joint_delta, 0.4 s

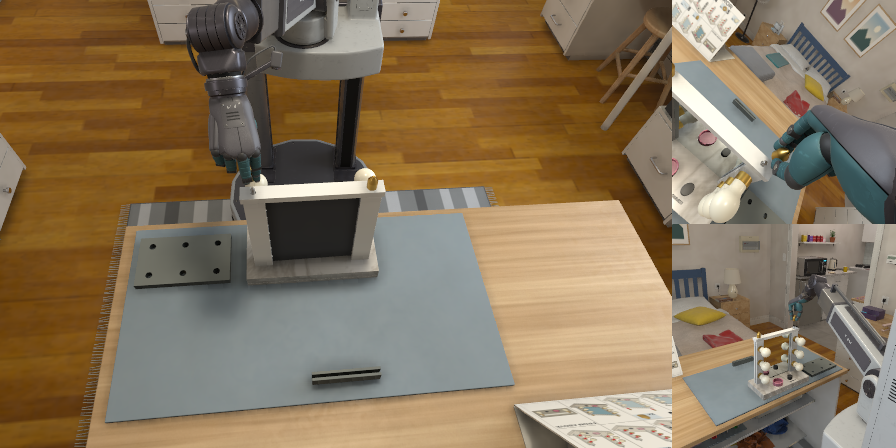R joints 14 110 92 15 -77 -25, 656 -94 353, 2 -1 -100, 98 20 2, 11, tips 15 34 121, 24 59 122, 6 61 123, -8 29 65, -17 31 57. Torso joints 638. Base. Camera 1184 1 973, -56 7 -83, 5 100 5

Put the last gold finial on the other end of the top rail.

R500489494502506499489t500504499i499499500m500498500r500500498l500500502
